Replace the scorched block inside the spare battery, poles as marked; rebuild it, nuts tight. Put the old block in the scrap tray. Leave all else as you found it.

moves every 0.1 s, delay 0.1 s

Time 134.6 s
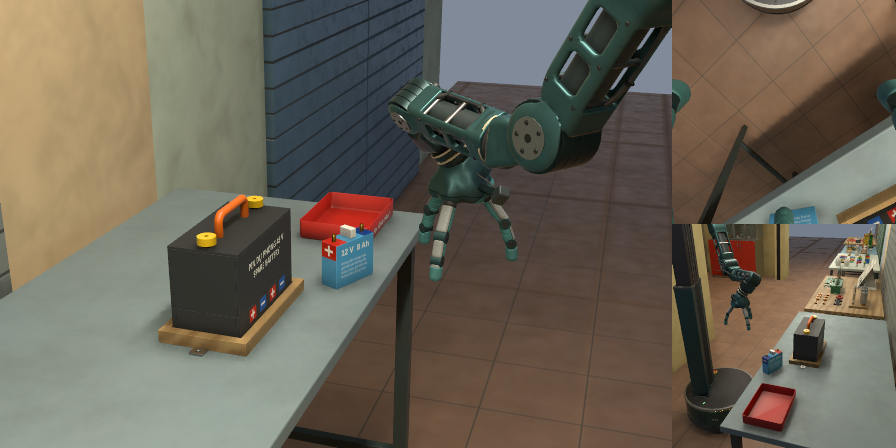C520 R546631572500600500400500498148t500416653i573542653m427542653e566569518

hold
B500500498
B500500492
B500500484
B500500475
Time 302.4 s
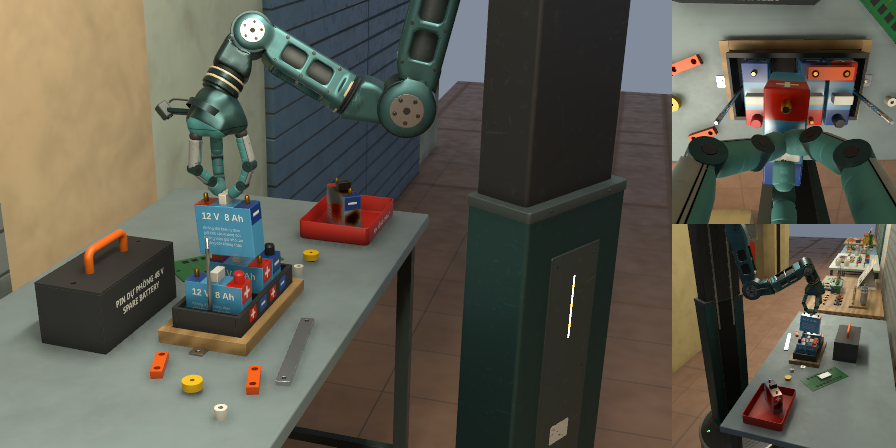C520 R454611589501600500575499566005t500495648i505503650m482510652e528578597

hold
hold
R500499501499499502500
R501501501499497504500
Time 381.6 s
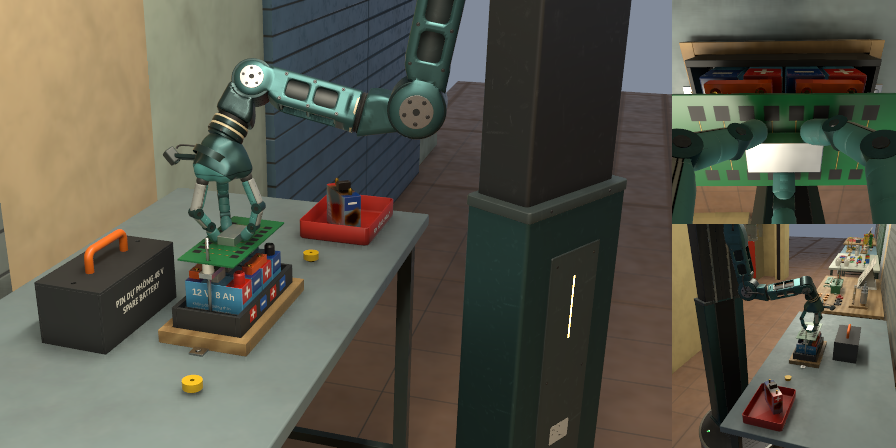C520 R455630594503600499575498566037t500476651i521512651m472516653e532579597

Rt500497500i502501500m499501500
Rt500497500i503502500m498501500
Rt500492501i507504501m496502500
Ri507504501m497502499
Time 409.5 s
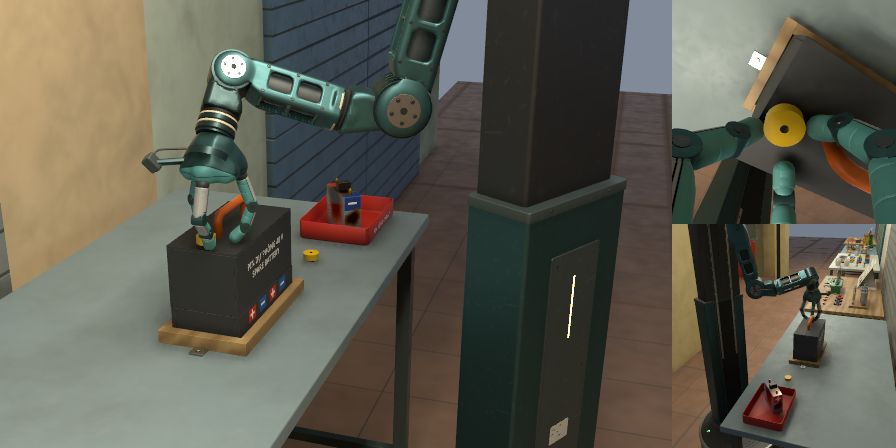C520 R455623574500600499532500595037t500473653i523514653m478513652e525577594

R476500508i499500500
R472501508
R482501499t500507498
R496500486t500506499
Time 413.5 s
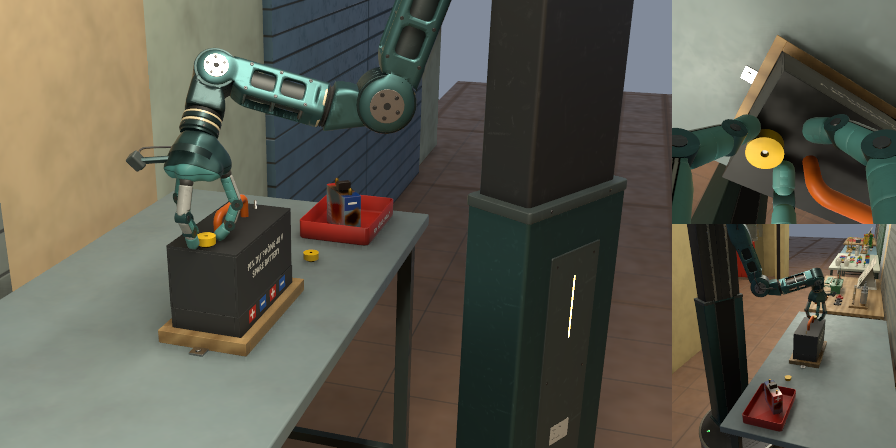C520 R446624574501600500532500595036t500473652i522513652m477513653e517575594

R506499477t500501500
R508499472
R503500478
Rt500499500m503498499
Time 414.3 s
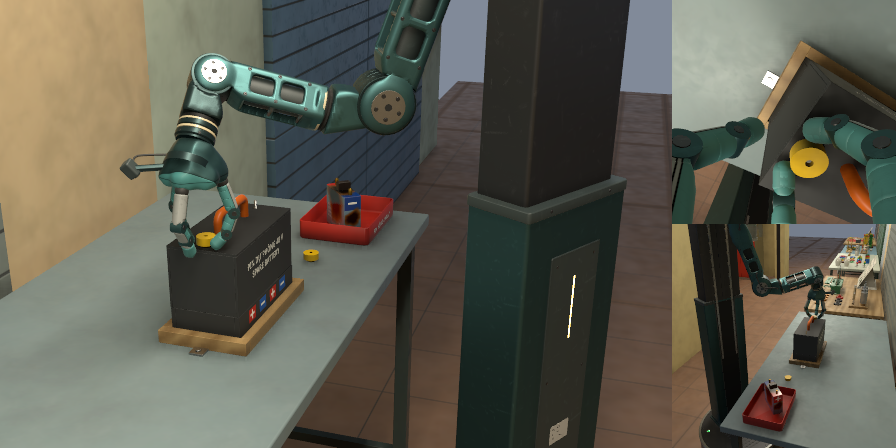C520 R448623567500600500532500595035t500474652i522513652m478513652e518576592

R527500523
R515501522m500500501
R491500514
R476499510
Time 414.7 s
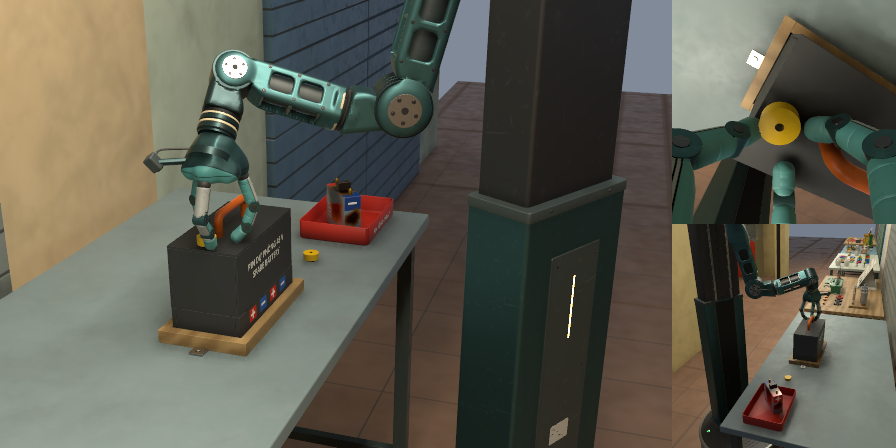C520 R454623574501600499531500595038t500471653i523513652m477513653e523577594

R472500509
R479501499t500506499
R494501486t500506498
R504499477t500502499
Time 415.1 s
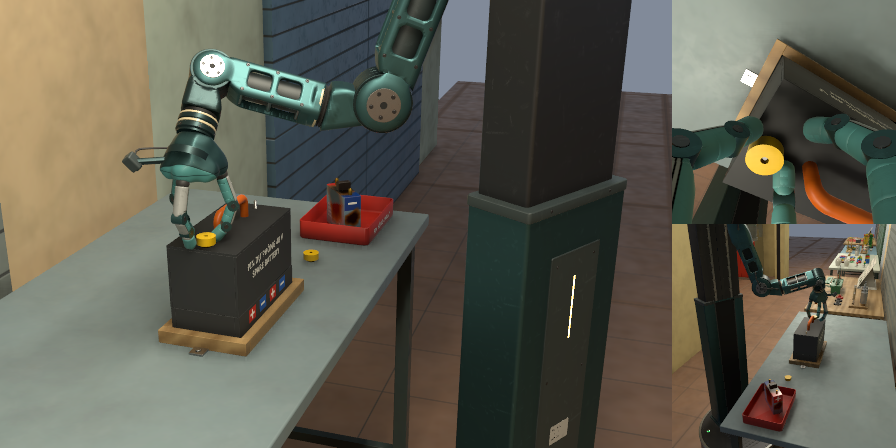C520 R446624574501600500532499595037t500474652i523513652m475514653e517575594

R509499473m502499499
R514499482t500499500m503498498
R516500501t500499501m504498498
R518501515
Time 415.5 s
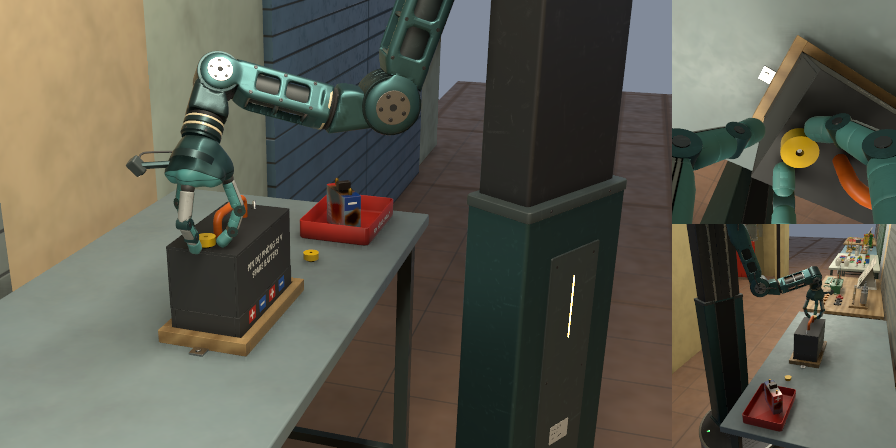C520 R451623568499600500532500595039t500474652i526515653m477513652e521576593

R518501519m500500501
R505501517i495497499m500500501
R488499511
R476500509t500503499i499500500
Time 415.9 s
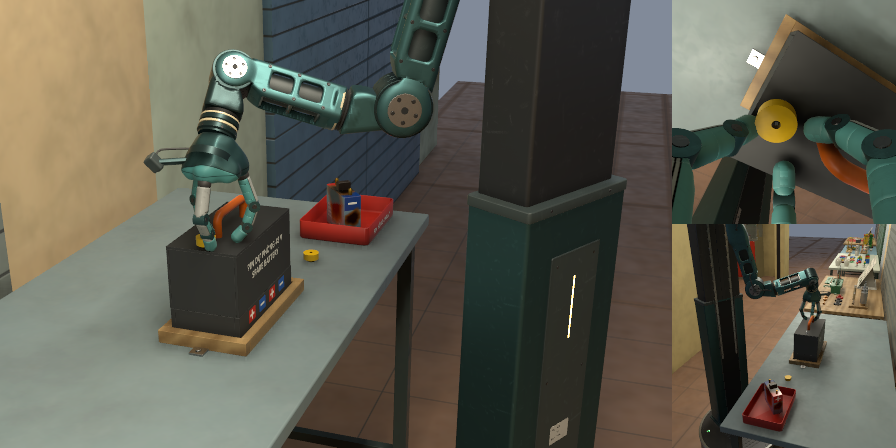C520 R454623574501600499531501595039t500468654i522513652m477513653e523577594

R472501508t500506498
R485501501t500509497i501500500
R505501492500497500500t500508497
R512500490500478501500
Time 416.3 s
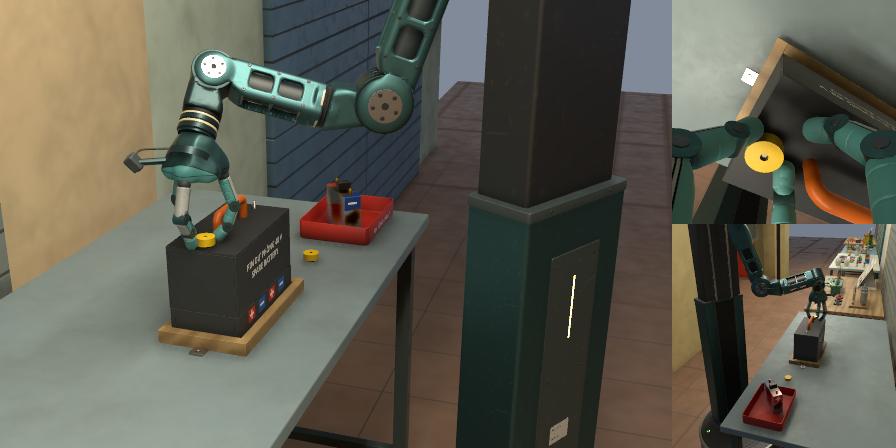C520 R448624573501600500530500595035t500474652i523513652m478513653e519576594

R509499494500462501500
R504500497500470500500
R499500500500487499500
Rt500500501
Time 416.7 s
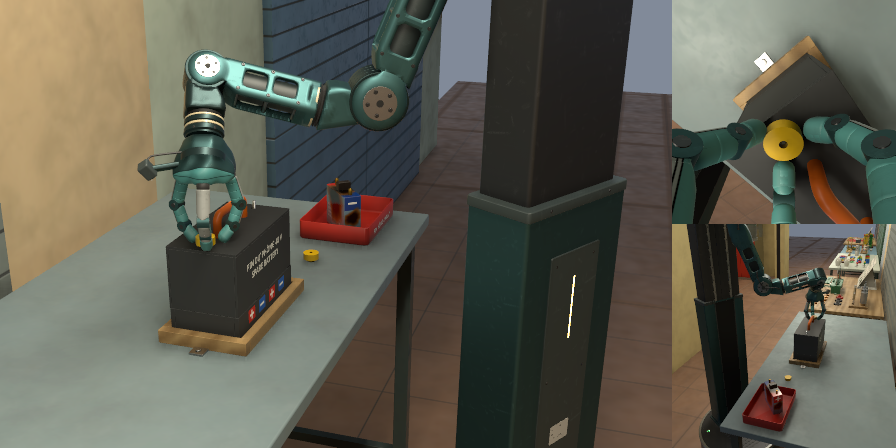C520 R450624571500600500493500600034t500476651i523513652m478513653e514574594

Rt500498501
Rt500497501i498499500m503498500
Ri493496500m505497500
R500500499i491495500
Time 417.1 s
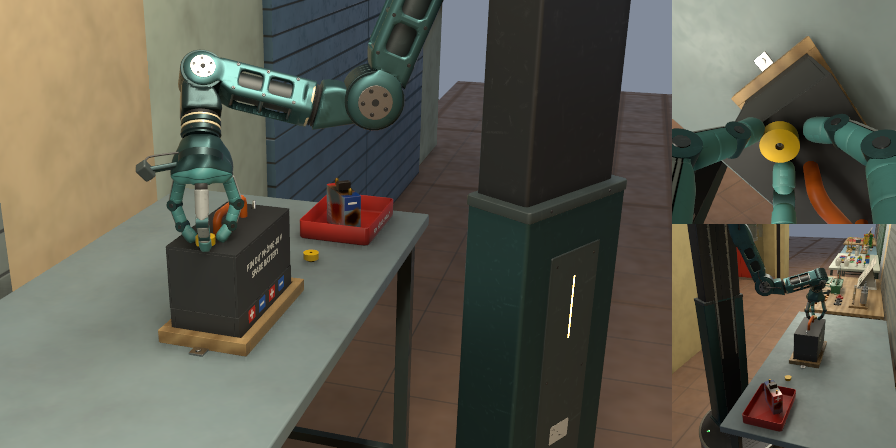C520 R450624572500600500493500600033t500473652i521512653m480512653e514574594

R499500499i495497500m505497500
Ri499500499m505497499
Rt500506498i492495496m508496496
R500500499500503500500t500515494i481489489m518490489
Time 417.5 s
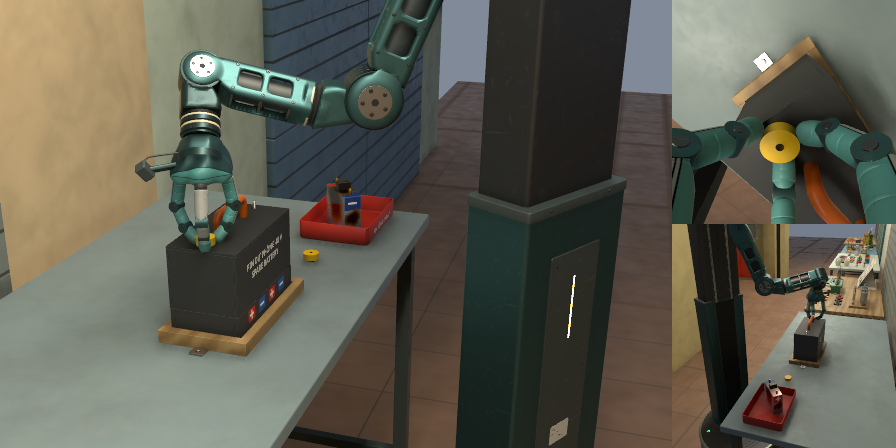C520 R450624572501600500493500600026t500474652i516510652m484509653e514574594

R500499499500522501500t500523489i471483480m527484480
R500499499500543501500t500520490i474485481m526485481
R500499499500553500500t500523488i472484479m528484479
R499498499500552500500t500524488i471483478m529483478
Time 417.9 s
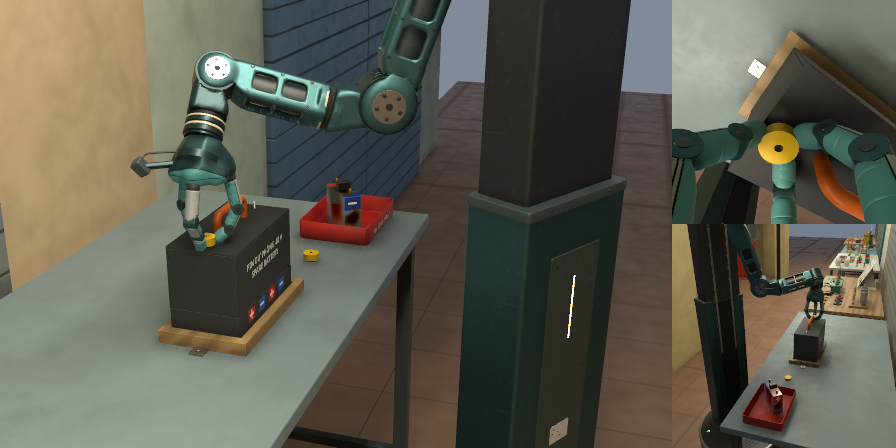C520 R450624572501600500541499591021t500476651i514508651m486508651e522577594

R498498499500534501500
hold
hold
R497498499500502501500
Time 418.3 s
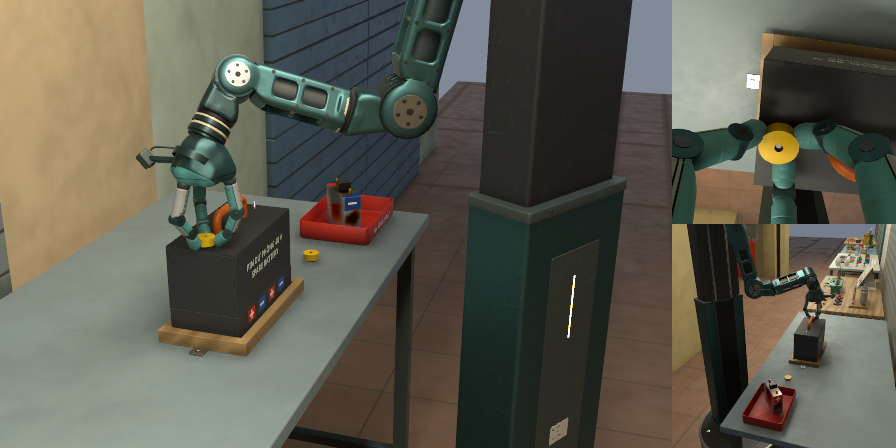C520 R450624572501600500565500576021t500476651i514508651m486508651e526578593

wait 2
Rt500518491i477487485m522487485
Rt500506498i492495496m508495496
Rt500499500i501500500m499500500
Rt500499500
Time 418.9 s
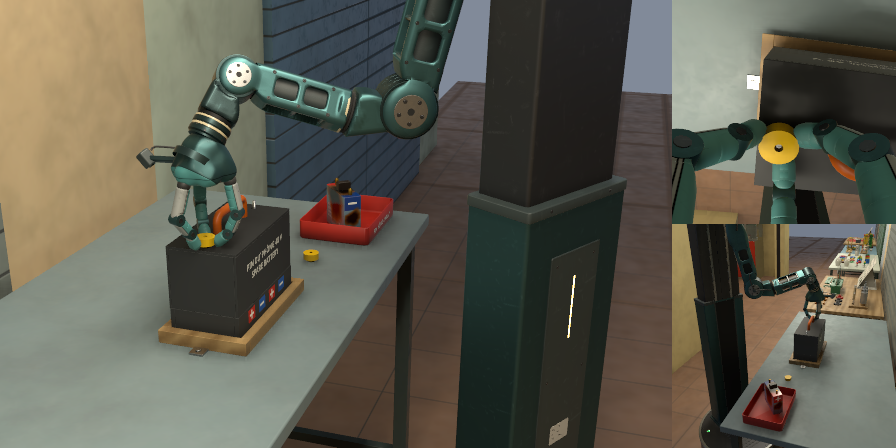C520 R450624572500600500566500575023t500476651i515509652m485509652e526578593

Rt500498500i501501500m499500500
Rt500498500i502501500m500500499
Rt500494500i506504500m496502499
Rt500494500i509505500m492505499
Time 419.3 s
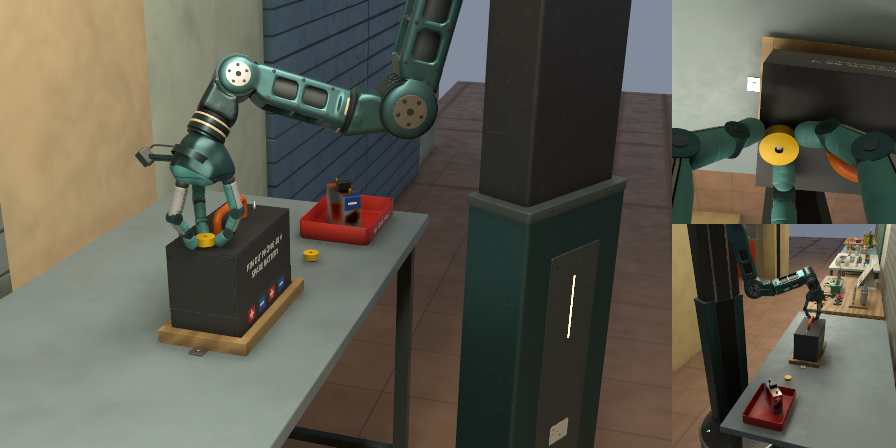C520 R450623572500600500567500574028t500473652i516509652m481511653e526578593

Rt500496500i508505500m491505499
R501501501t500500501m494503501
R501501501500496500500i503502501m498501501
R501501501500477499500
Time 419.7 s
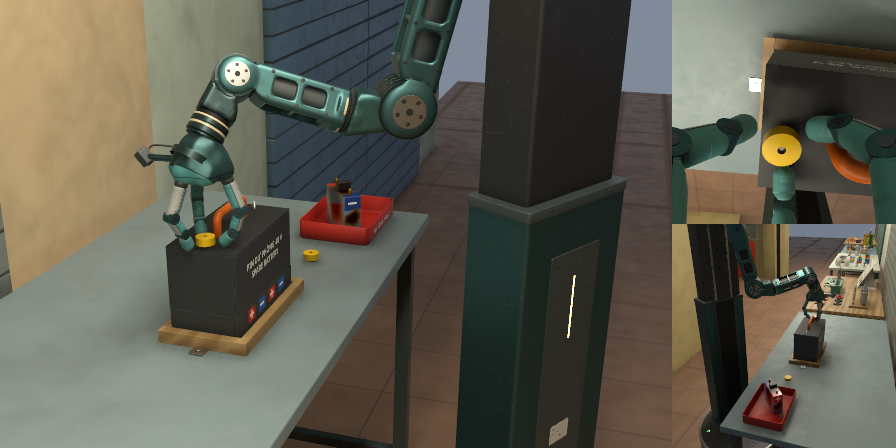C520 R449623572500600500566500575045t500468652i525515652m473516652e526578593

R501500501500457499500
R499499500500447500500
R499500500500449500500
R499500499499467500500
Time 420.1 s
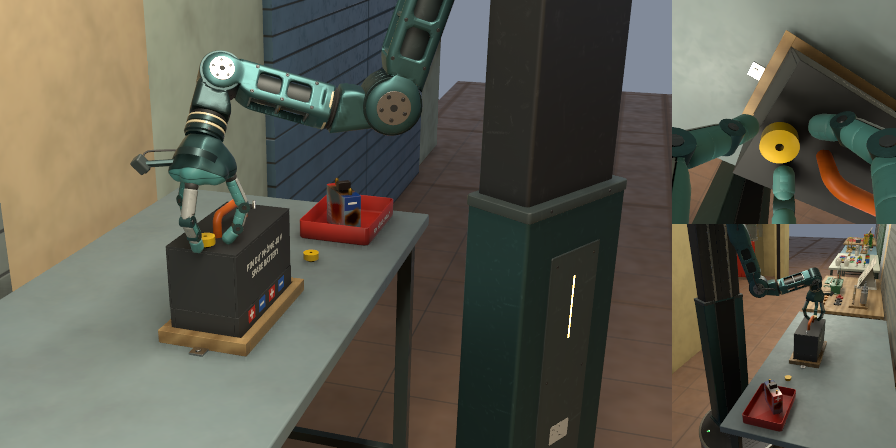C520 R450624572500600501512500599045t500469653i527515653m473516653e516575594

hold
hold
hold
hold
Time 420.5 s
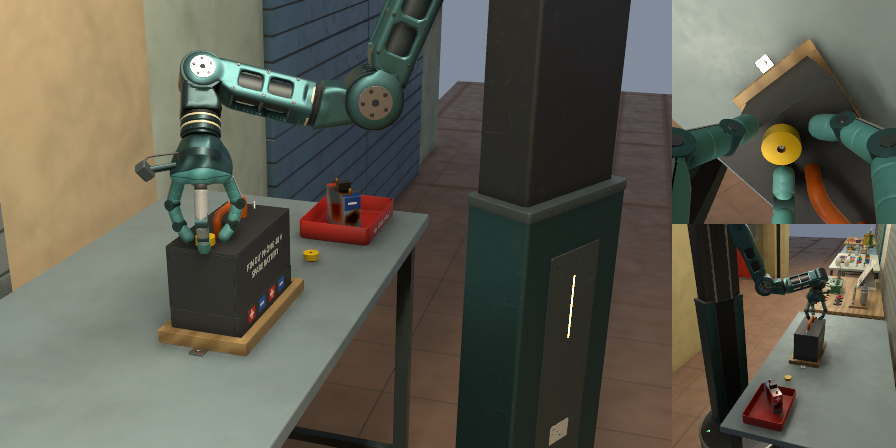C520 R450624571500600500493500600045t500469653i527515653m473516653e514574594

hold
R499500499
hold
hold
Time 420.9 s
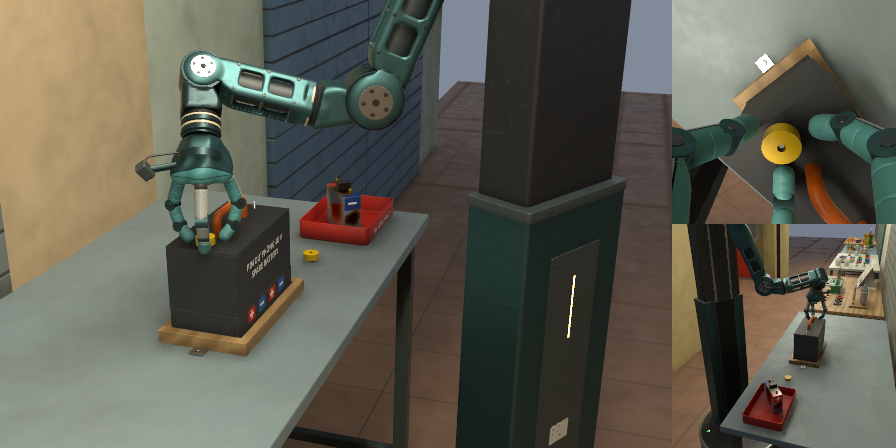C520 R449624571500600500493500600045t500469653i527515653m473516653e514574593

hold
Rt500506500i494497500m505497500
R500500499500499500500t500512500i490494500m510494500
Rt500512500i489494500m511494500
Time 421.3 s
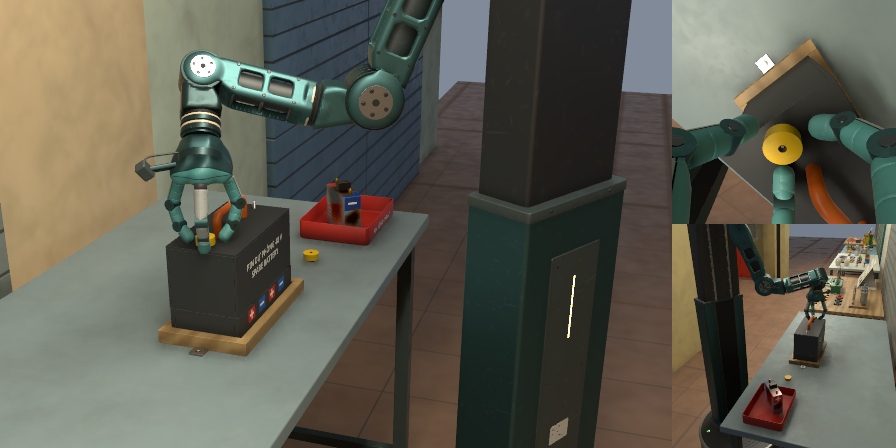C520 R450623571500600500493500600040t500472653i524514653m475514653e514574593

Rt500506499i495497499m505497499
Rt500506497i491495496m508495496
Rt500515491i480489487m519489488
Rt500524486i470483478m529483479
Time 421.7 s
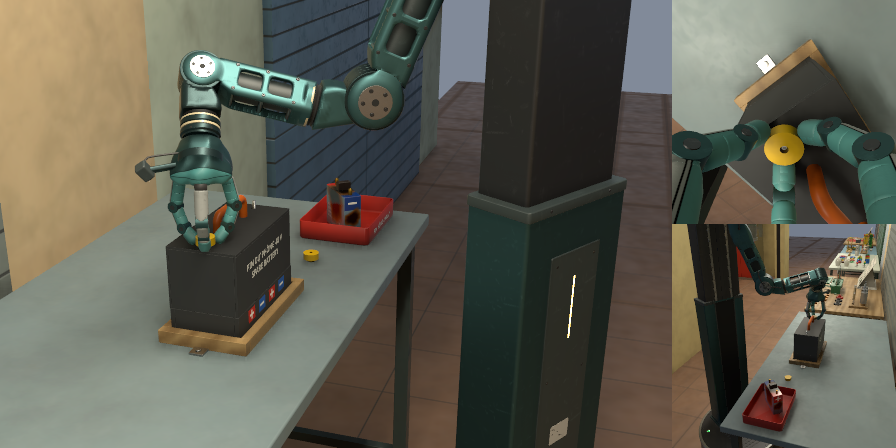C520 R450624571500600500492500600026t500479653i518510653m481511653e514574593

R500499500500504500500t500524486i470483478m529483479
R500498501501523500500t500521489i473484482m526485483
R500498501501543500500t500515492i479488487m519489488
R500498501500553500500t500518490i476486484m522487486
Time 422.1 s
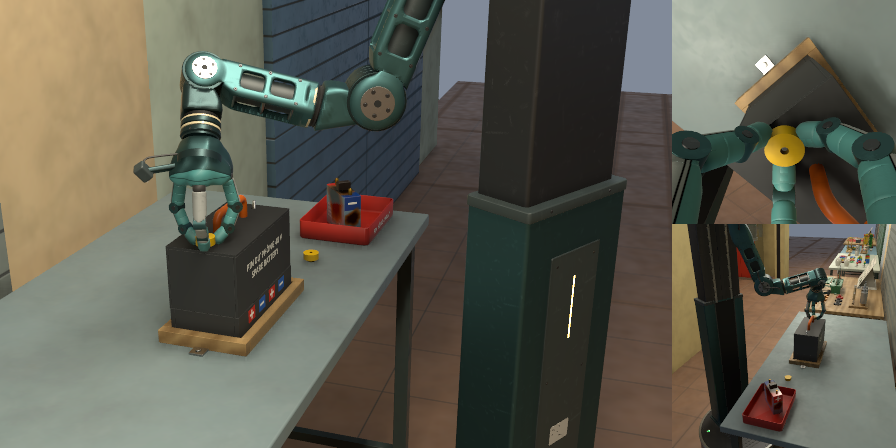C520 R450624571500600500513500599022t500481651i517510652m483510651e518576593

R501499501499552500500t500521489i474485482m526485483
R502499500499534501500t500522488i472484479m530482479
R502498499500515501500i472484480
Rt500524487i473484481m527484481
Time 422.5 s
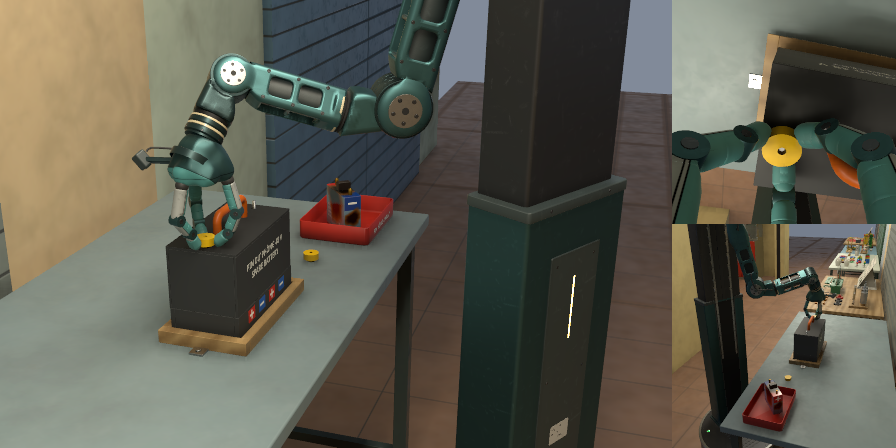C520 R450624571500600500565500576022t500479652i515509651m484509651e526578593

Rt500525486
Rt500519490i479488487m520488487
Rt500507497i492496496m508495496
R499497499t500499500i501500500m499500500
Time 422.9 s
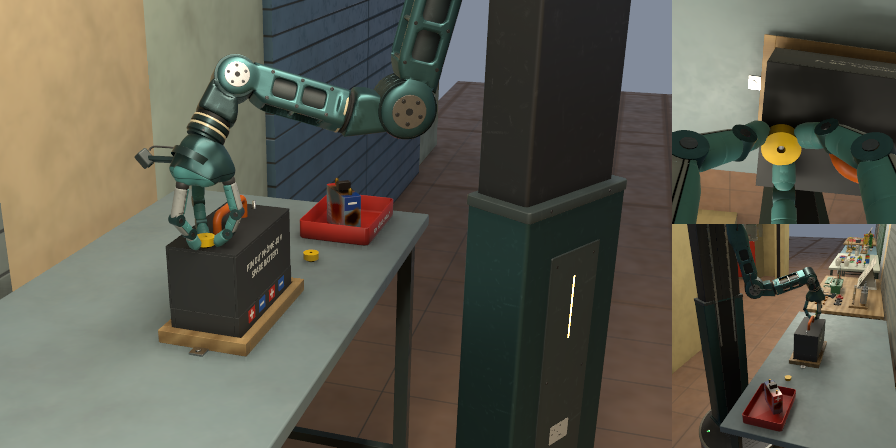C520 R450624571500600500565500576022t500479652i515509651m484509651e526578593

Rt500499500
Rt500499500i501501500m499501500
Rt500498500i501501500m499501500
R500498499t500495500i505503500m496503500
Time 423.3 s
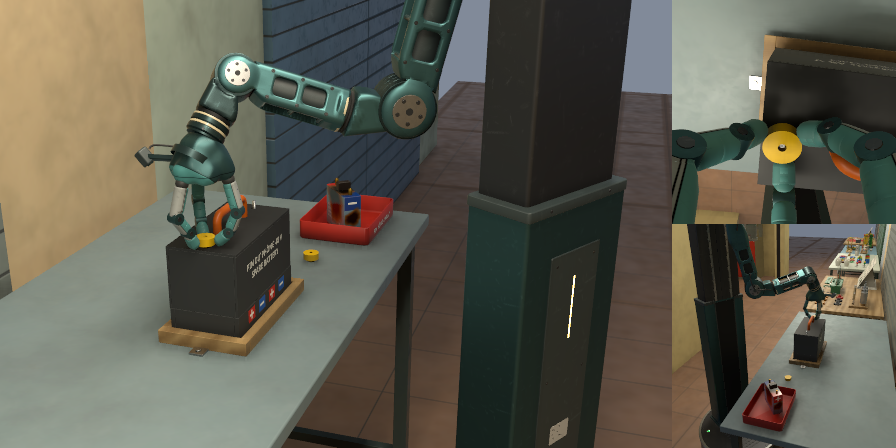C520 R450623571500600500566500575028t500477652i518510652m481511652e526578593

R500492500t500493500i509505500m492505500
R500484500
R500474500
R501469501
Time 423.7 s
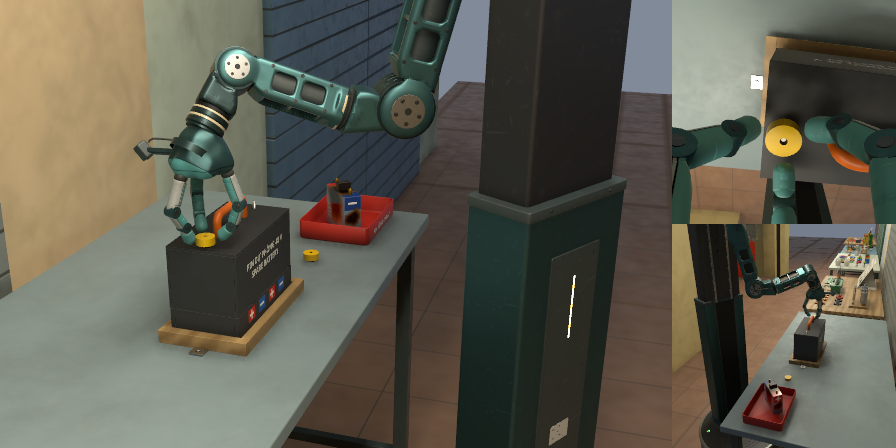C520 R449618571500600500567500575044t500470652i526515652m474515652e524577593

R503473505i501500501
R505481511500502500500
R511488524500504500500t500499500
R517493536500505499500
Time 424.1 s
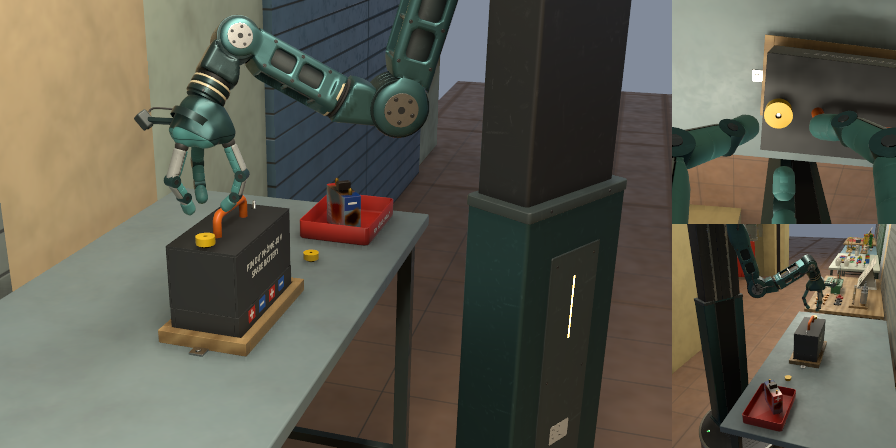C520 R451608574499600500568501573046t500469652i527516653m473516652e524577594

R521496545500505499500
R523498549500506500500
R524500550501506500500
R523501550501506499500
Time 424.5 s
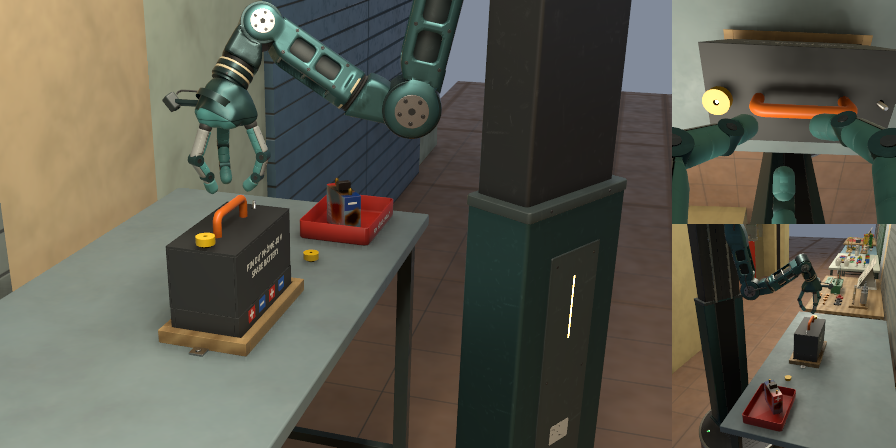C520 R460606593499600499574501567047t500468652i527516653m473516652e533579597

R522501549501506499500
R522502549501506500500
R523508548501506500500
R523514548500506499500
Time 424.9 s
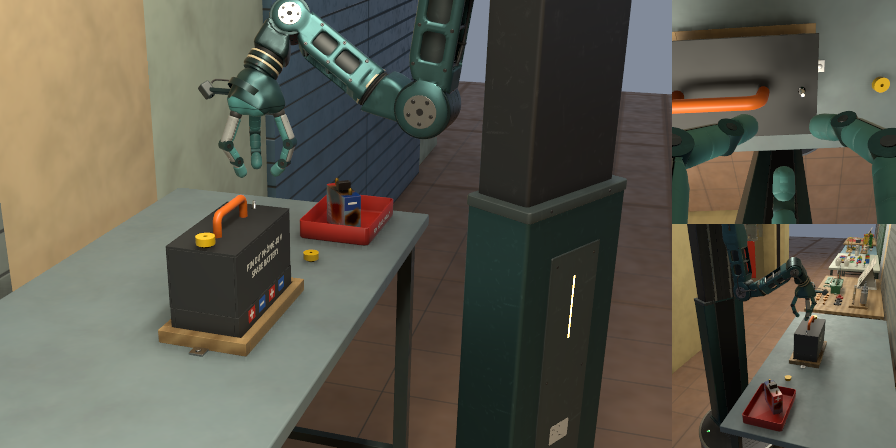C520 R470607614499600500579501561047t500468652i527516653m473516652e537579599

R521522545500506499500
R518529541501506499500
R516537536501506499500
R514542532501506500500
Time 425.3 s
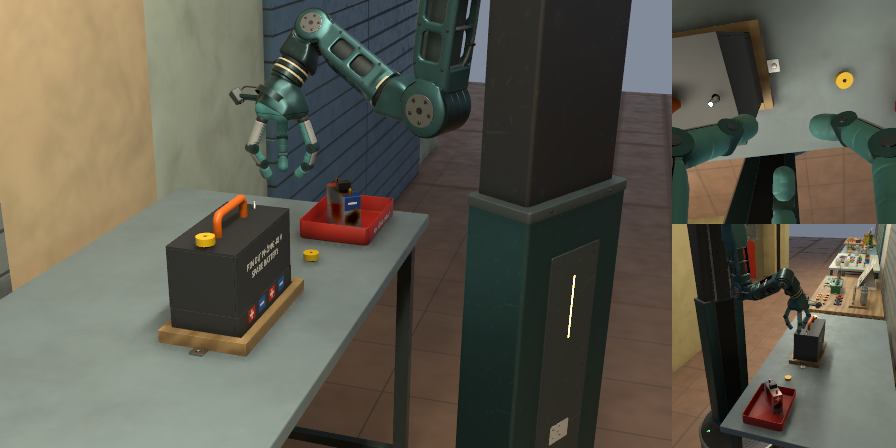C520 R478617633500600499585500553047t500468652i527516653m473516652e539579600

R513545528501507500500
R513546526501507500500
R512546525501506500500
R511546525501506500500
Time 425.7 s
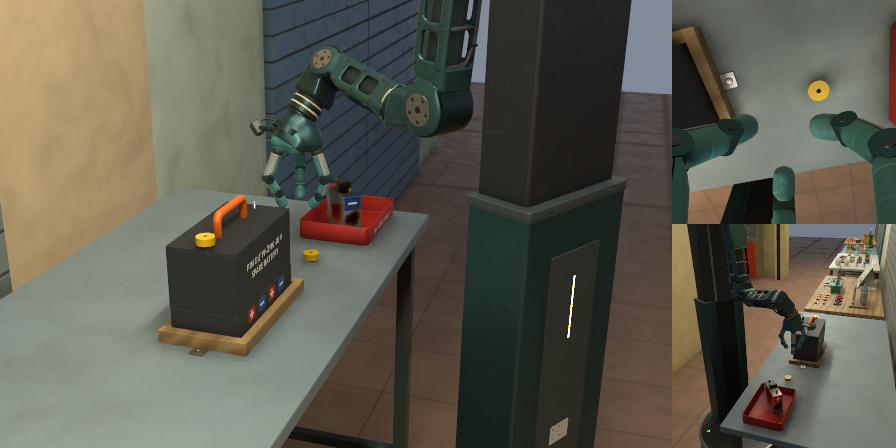C520 R484637645500600499589500545047t500468652i527516653m473516652e539579601

R509543521501505500500
R507538515501505500500
R504529508
R502519503501502500500
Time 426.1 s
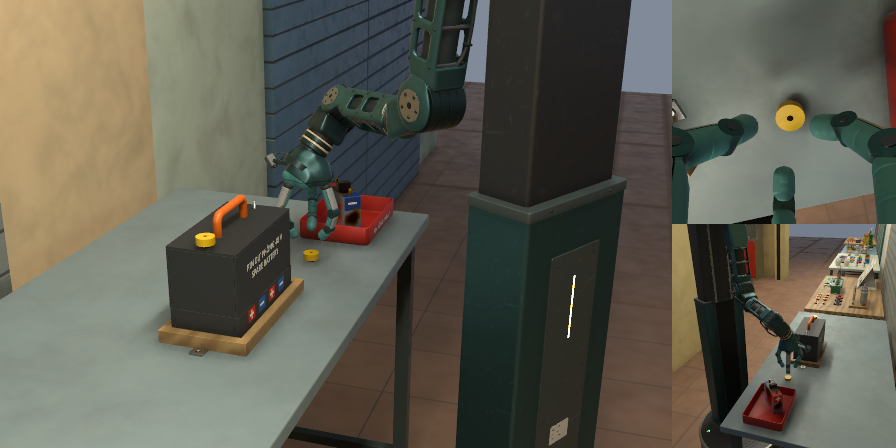C520 R487654652500600500592500538047t500468652i527516653m473516652e537579606

R500509500
hold
hold
hold
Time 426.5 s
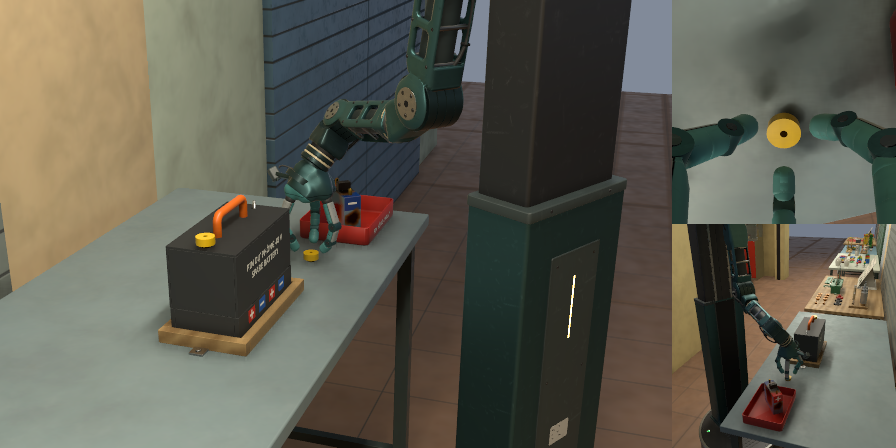C520 R488658653500600500593500537047t500468652i527516653m473516652e537579606

R500506500
R501512500
R501514500
R500511500
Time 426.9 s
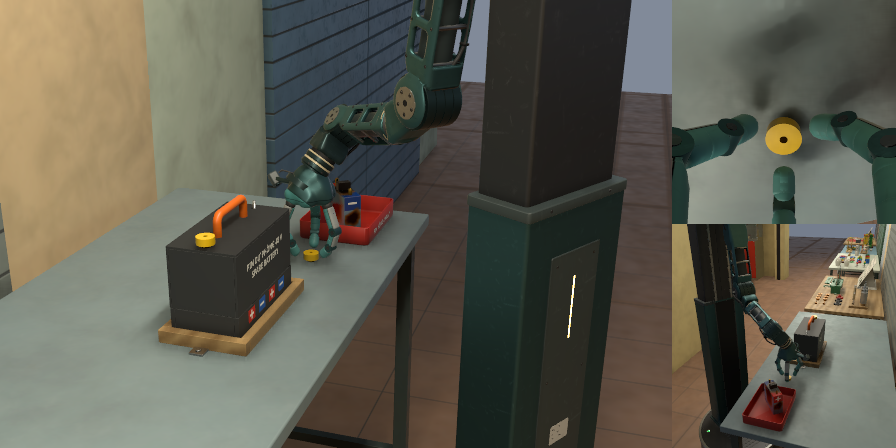C520 R488662653500600500593500537047t500468652i527516653m473516652e536578607

R500507500
hold
hold
hold
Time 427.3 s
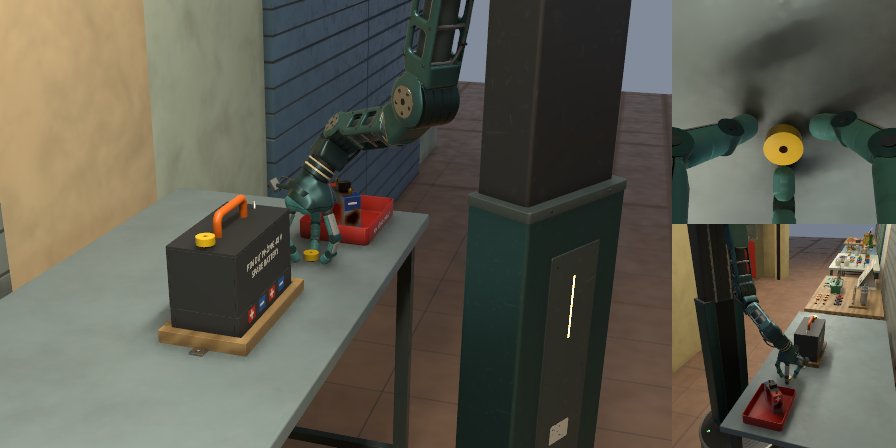C520 R488663653500600500593500537047t500468652i527516653m473516652e536578608

Rt500505501i495497500m504498501
Rt500510501i490494500m509495501
Rt500512500i489494500m510494500
Rt500512500i490494500m511494500
Rt500507498i493496497m508496497
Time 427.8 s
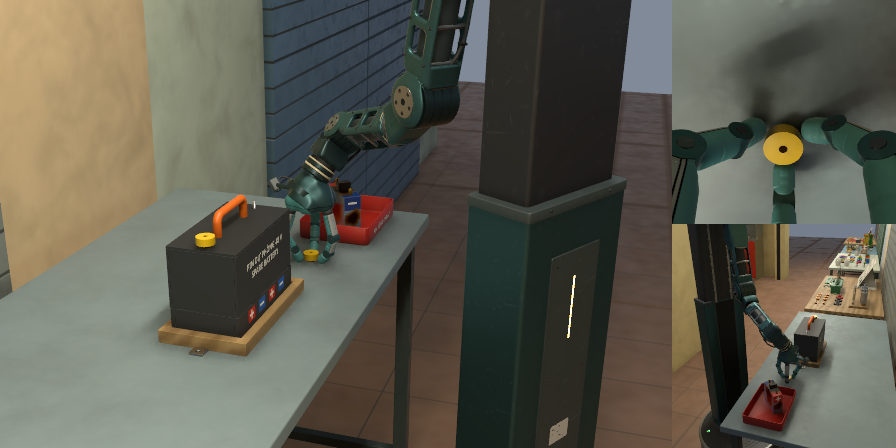C520 R488663653500600500593500537027t500479653i518511653m480511653e536578608

Rt500513494i484491491m516491491
Rt500520488i475486482m525485482
Rt500521488i474485482m526485482
R500499500i475486484m526485483
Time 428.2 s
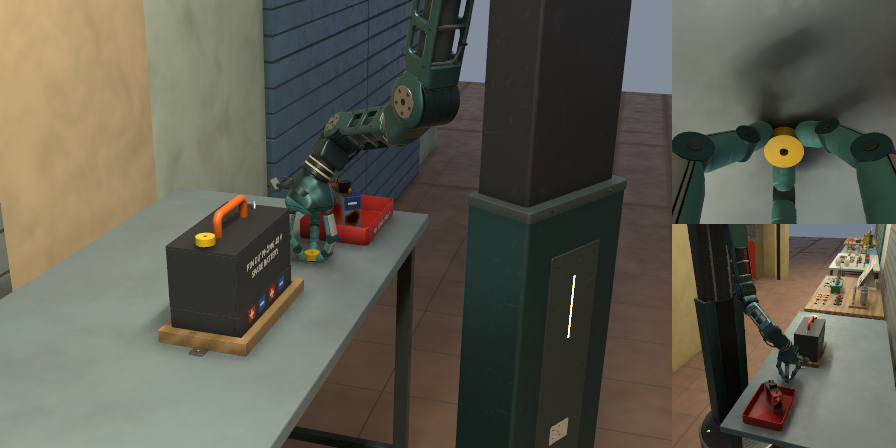C520 R488663653500600500593500537022t500482652i516509652m482510652e536578608

R500498500t500519489
R500496500
R500494500t500519490
R499487498
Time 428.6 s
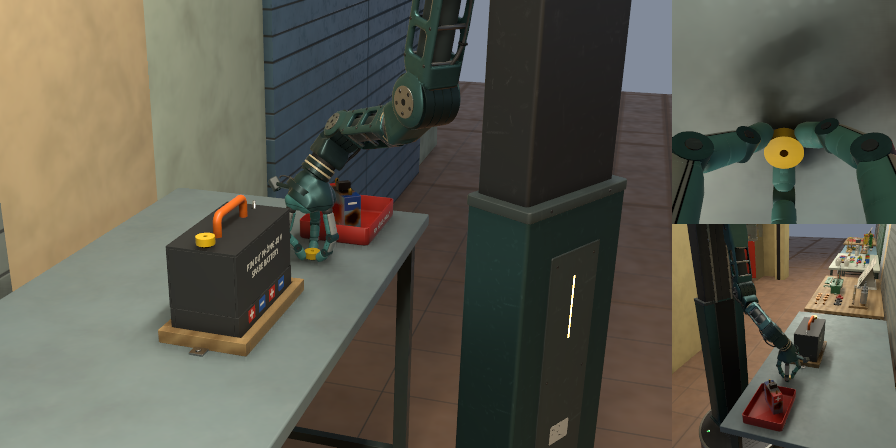C520 R488662653500600500593500537022t500482651i516509652m482510652e536578607

R497476495499498500500
R492467489500497500500
R487462481500496500500
R484460473500496500500
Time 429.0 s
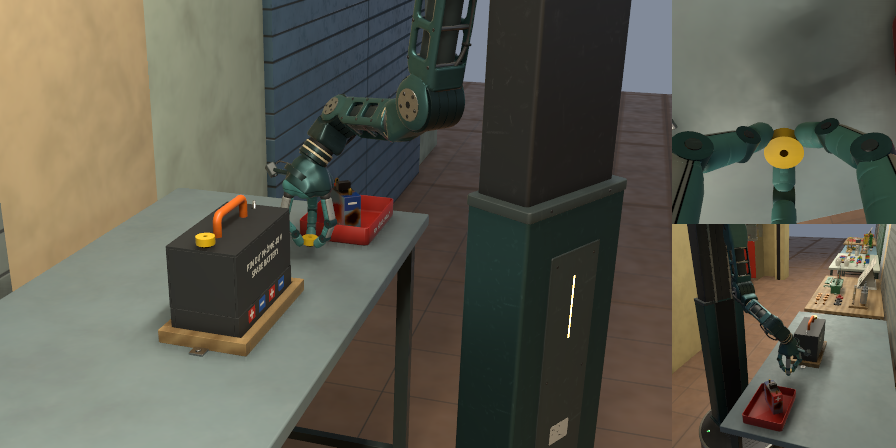C520 R486651650500600500592500540022t500482652i516509652m482510652e539579602

R482459470500495500500
R481460470499495500500
R481460471499495500500
R481460471499495500500
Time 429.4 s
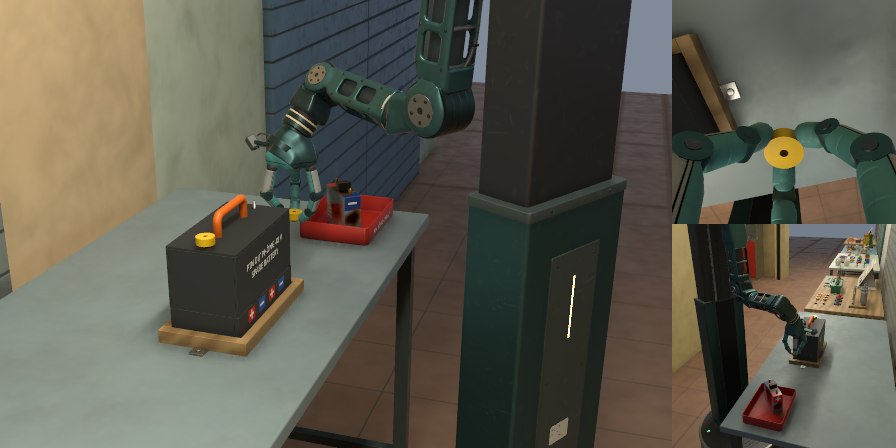C520 R478634637500600500589500546022t500482652i516509652m482510652e540579598

R481460470499496500500i476487484
R481460471499496500500i476487484
R482461471500495500500i476487484
R484467474500496500500i476488484
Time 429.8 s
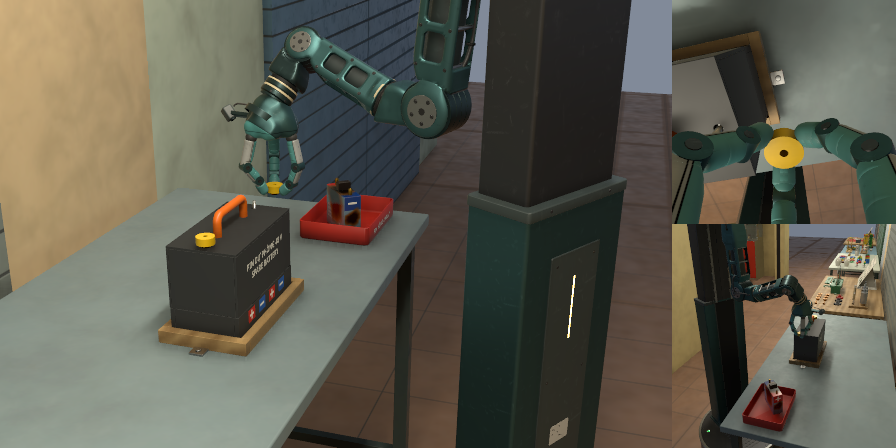C520 R470617625500600500585500552022t500482652i516509652m482510652e537579599

R486476478499497500500i476488484
R490489484499498500500i476488485m527485483
R494503491499498500500i476488485
R497512497i476488485
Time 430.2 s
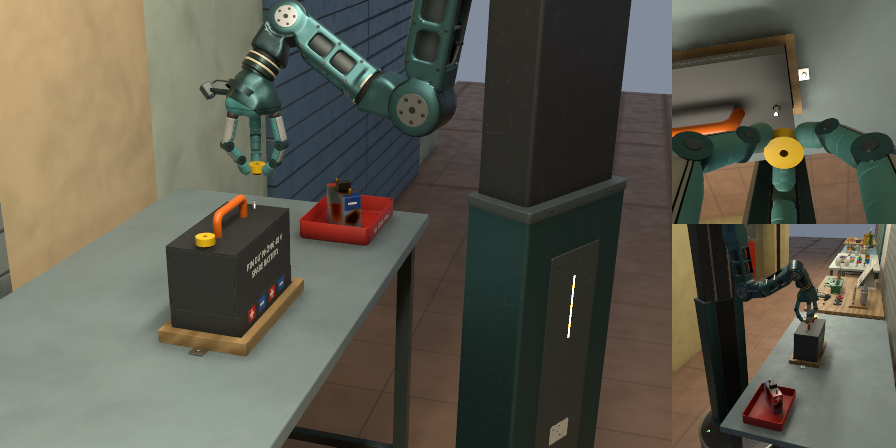C520 R465609616500600500583500556022t500482652i516509651m482510652e534579600

R499513499i476488485
R500509500i476488485
Ri476488485
Ri476488485
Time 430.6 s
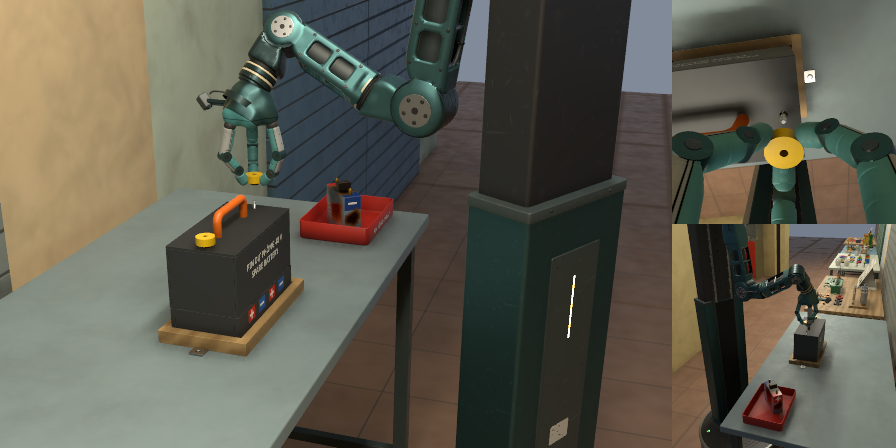C520 R464613616500600500583500556022t500482652i516509651m482510652e535579600

Ri475488485
Ri475488485
R500504500i475488485
R500509500i475488485m527485482
R499514500500500499500i475489485
